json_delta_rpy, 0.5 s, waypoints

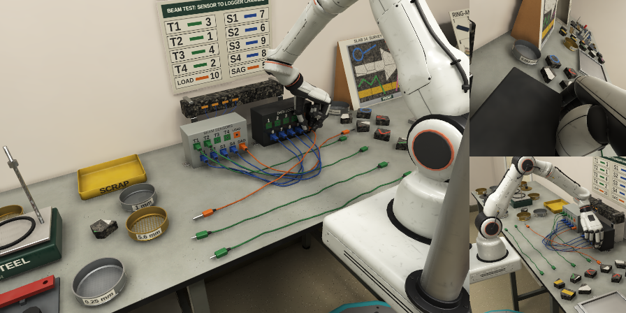R 631 -128 44, 3 0 -100, -11 -99 0, 6, tips 19 53 176, 33 82 179, 8 79 179, -14 59 80, -31 59 73. Base. Camera -234 552 539, 80 -34 -49, -44 -90 -9

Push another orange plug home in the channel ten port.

{"arm": {"position": {"x": 1.1, "y": -1.0, "z": 0.1}, "rotation": {"roll": 0.1, "pitch": -0.5, "yaw": 0.5}, "grip": 0.03, "thumb": {"thumb_x": 1.9, "thumb_y": -0.7, "thumb_z": -0.4}, "index": {"index_x": 0.0, "index_y": 2.5, "index_z": -1.1}, "middle": {"middle_x": 1.1, "middle_y": 3.9, "middle_z": -1.2}, "ring": {"ring_x": -0.1, "ring_y": -2.0, "ring_z": 10.4}, "little": {"little_x": 0.9, "little_y": -2.7, "little_z": 6.8}}, "base": {"forward": 0.4, "left": 0.2, "turn_left": 0.0}}
